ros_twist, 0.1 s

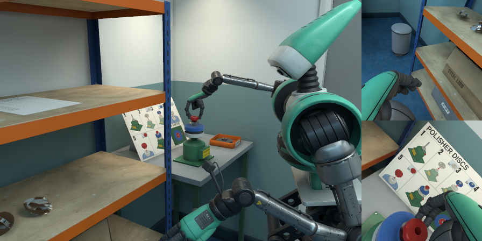R 506 -438 229, 1 0 -100, 98 -21 1, 34, tips 11 22 124, 24 72 126, 5 70 124, -10 43 56, -22 42 51. L 415 303 76, 53 -47 -71, -53 -83 16, 96, tips 15 12 123, 21 -106 124, 4 -106 125, -13 -107 122, -28 -104 102. Base. Camera 246 1008 569, 22 -95 -24, -97 -22 0

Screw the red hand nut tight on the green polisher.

right_twist: {linear: {x: -0.004, y: -0.002, z: 0.000}, angular: {x: 0.00, y: 0.00, z: 0.00}}
right_gripper: {position: 0.019}
right_thumb: {thumb_x: 0.000, thumb_y: 0.000, thumb_z: 0.000}
right_index: {index_x: 0.000, index_y: 0.000, index_z: 0.000}
right_middle: {middle_x: 0.000, middle_y: 0.000, middle_z: 0.000}
right_ring: {ring_x: 0.000, ring_y: 0.000, ring_z: 0.000}
right_little: {little_x: 0.000, little_y: 0.000, little_z: 0.000}
left_twist: {linear: {x: 0.000, y: 0.000, z: 0.000}, angular: {x: 0.00, y: 0.00, z: 0.00}}
left_gripper: {position: 0.096}
left_thumb: {thumb_x: 0.000, thumb_y: 0.000, thumb_z: 0.000}
left_index: {index_x: 0.000, index_y: 0.000, index_z: 0.000}
left_middle: {middle_x: 0.000, middle_y: 0.000, middle_z: 0.000}
left_ring: {ring_x: 0.000, ring_y: 0.000, ring_z: 0.000}
left_little: {little_x: 0.000, little_y: 0.000, little_z: 0.000}
cmd_vel: {linear: {x: 0.000, y: 0.000}, angular: {z: 0.00}}
